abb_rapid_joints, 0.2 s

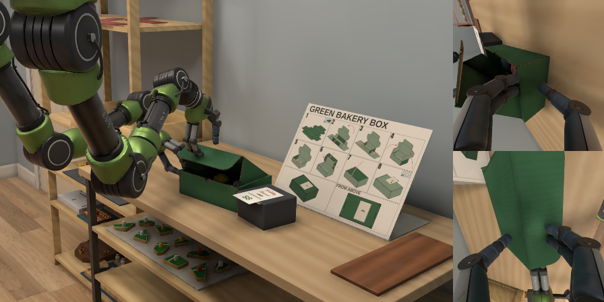R joints -33 27 95 -23 -71 -156, 641 78 166, 28 3 -96, -95 -11 -28, 56, tips 0 -36 146, 12 35 146, -12 37 147. L joints 10 20 89 12 -97 -88, 635 188 70, 27 -75 -60, 3 63 -77, 30, tips 0 24 145, 12 -23 146, -12 -23 147. Torso joints 581. Base. Camera -336 -1170 614, 62 73 -28, 77 -64 1
T_ROB_R: MoveAbsJ [-33.3,27.4,95.2,-23.3,-71.1,-156.4], vmax, fine, tool0;
T_ROB_R: g_MoveTo 55.5;
T_ROB_R: Set_thumb [0.0,-36.5,146.0];
T_ROB_R: Set_index [11.5,35.4,146.5];
T_ROB_R: Set_middle [-11.5,36.9,146.5];
T_ROB_L: MoveAbsJ [10.4,20.0,89.1,12.0,-97.4,-87.8], vmax, fine, tool0;
T_ROB_L: g_MoveTo 29.5;
T_ROB_L: Set_thumb [0.0,23.6,145.4];
T_ROB_L: Set_index [11.5,-23.0,146.5];
T_ROB_L: Set_middle [-11.5,-23.1,146.8];
Set_torso [581.2];
Set_base [0.0,0.0,0.0];

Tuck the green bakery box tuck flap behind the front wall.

T_ROB_R: MoveAbsJ [-33.9,23.9,94.8,-27.9,-61.0,-152.5], vmax, fine, tool0;
T_ROB_R: g_MoveTo 54.6;
T_ROB_R: Set_thumb [0.0,-36.8,145.7];
T_ROB_R: Set_index [11.5,35.2,146.5];
T_ROB_R: Set_middle [-11.5,35.1,146.7];
T_ROB_L: MoveAbsJ [10.2,19.8,88.7,11.4,-96.8,-87.9], vmax, fine, tool0;
T_ROB_L: g_MoveTo 14.8;
T_ROB_L: Set_thumb [0.0,23.8,145.4];
T_ROB_L: Set_index [11.5,-7.6,142.5];
T_ROB_L: Set_middle [-11.5,-25.4,146.8];
Set_base [-0.2,0.0,0.0];
